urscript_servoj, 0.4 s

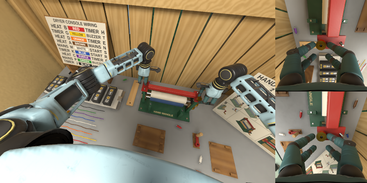R joints 48 49 -52 92 64 -94 32, 498 -284 1019, 0 0 -100, 100 1 0, 27, tips 18 -22 131, 19 21 131, -19 21 131, -19 -21 131. L joints 61 14 -62 66 56 -95 44, 551 83 1018, 0 0 -100, -100 -1 0, 27, tips 18 22 131, 19 -22 131, -19 -20 131, -19 20 131. Torso joints 861. Base. Camera 121 17 1549, 53 13 -84, 24 -97 0
servoj([0.8347, 0.8578, -0.9100, 1.6078, 1.1166, -1.6394, 0.5637]) # right
rq_move(192) # right
set_thumb([0.018, -0.022, 0.131]) # right
set_index([0.019, 0.021, 0.131]) # right
set_middle([-0.019, 0.021, 0.131]) # right
set_ring([-0.019, -0.021, 0.131]) # right
servoj([1.0579, 0.2409, -1.0832, 1.1584, 0.9738, -1.6583, 0.7744]) # left
rq_move(194) # left
set_thumb([0.018, 0.022, 0.131]) # left
set_index([0.019, -0.022, 0.131]) # left
set_middle([-0.019, -0.020, 0.131]) # left
set_ring([-0.019, 0.020, 0.131]) # left
set_torso([0.861])
set_base([0.000, 0.000, 0.0000])

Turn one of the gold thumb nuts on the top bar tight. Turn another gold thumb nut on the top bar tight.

servoj([0.8537, 0.8493, -0.9238, 1.5861, 1.1219, -1.6389, 0.3594]) # right
rq_move(240) # right
set_thumb([0.019, -0.014, 0.128]) # right
set_index([0.019, 0.010, 0.127]) # right
set_middle([-0.019, 0.008, 0.127]) # right
set_ring([-0.019, -0.008, 0.127]) # right
servoj([1.0365, 0.2434, -1.0560, 1.1856, 0.9511, -1.6783, 0.9773]) # left
rq_move(240) # left
set_thumb([0.019, 0.014, 0.129]) # left
set_index([0.019, -0.009, 0.127]) # left
set_middle([-0.019, -0.009, 0.127]) # left
set_ring([-0.019, 0.009, 0.127]) # left
